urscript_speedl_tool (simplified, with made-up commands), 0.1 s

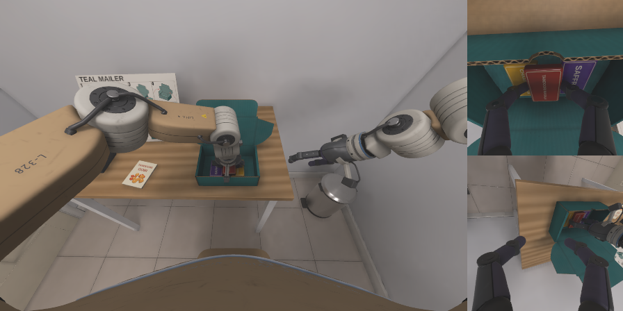R 214 393 283, -39 85 36, -92 -37 -13, 65, tips 0 -41 146, 0 41 146. L -20 537 366, 0 94 34, -100 0 1, 49, tips 0 32 146, 0 -33 147. Base. Head 0 52. Camera 1434, 0 79 62, 100 0 0

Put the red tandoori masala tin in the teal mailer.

right: speedl(in_tool([0.000, 0.000, 0.000, 0.00, 0.00, 0.00]), a=5)
right: rq_move(124)
right: set_thumb([0.000, 0.000, 0.000])
right: set_index([0.000, 0.000, 0.000])
left: speedl(in_tool([0.002, 0.007, 0.003, 0.00, 0.00, 0.00]), a=5)
left: rq_move(185)
left: set_thumb([0.000, 0.000, 0.000])
left: set_index([0.000, 0.000, 0.000])
set_base([0.000, 0.000, 0.00])
set_head([0.00, 0.00])
